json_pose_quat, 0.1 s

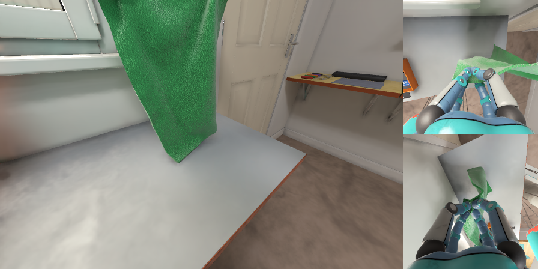R 558 -25 385, 14 10 -99, -91 41 -8, 2, tips 0 -8 123, 12 0 123, 0 8 123, -11 0 123. L 466 139 350, 31 -3 -95, 93 -18 31, 4, tips 0 8 124, 5 0 127, 0 -10 127, -10 0 125. Base. Head 0 33. Camera 167 0 259, 84 0 -55, 0 -100 0
{"right": {"position": [0.558, -0.025, 0.385], "rotation": [0.086, -0.541, 0.837, 0.007], "gripper": 0.002, "thumb": [0.000, -0.008, 0.123], "index": [0.012, 0.000, 0.123], "middle": [0.000, 0.008, 0.123], "ring": [-0.011, 0.000, 0.123]}, "left": {"position": [0.466, 0.139, 0.350], "rotation": [0.114, 0.758, 0.632, 0.112], "gripper": 0.004, "thumb": [0.000, 0.008, 0.124], "index": [0.005, 0.000, 0.127], "middle": [0.000, -0.010, 0.127], "ring": [-0.010, 0.000, 0.125]}, "base": [0.000, 0.000, 0.000], "head": [0.001, 0.575]}

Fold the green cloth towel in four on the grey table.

{"right": {"position": [0.566, -0.022, 0.381], "rotation": [0.097, -0.579, 0.810, 0.003], "gripper": 0.000, "thumb": [0.000, 0.020, 0.102], "index": [-0.024, 0.000, 0.092], "middle": [0.000, -0.027, 0.091], "ring": [0.025, 0.000, 0.091]}, "left": {"position": [0.467, 0.146, 0.363], "rotation": [0.058, 0.774, 0.620, 0.113], "gripper": 0.000, "thumb": [0.000, -0.022, 0.101], "index": [-0.040, 0.000, 0.086], "middle": [0.000, 0.032, 0.086], "ring": [0.029, 0.000, 0.088]}, "head": [0.003, 0.576]}
